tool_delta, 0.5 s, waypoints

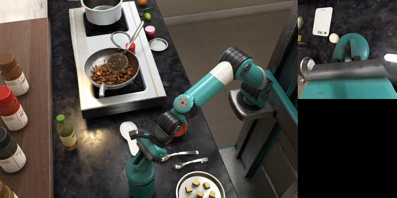R -36 973 506, -58 65 -49, -51 19 84, 19. Camera 2004, 0 77 64, 100 0 0

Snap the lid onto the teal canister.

R495500501500500500482
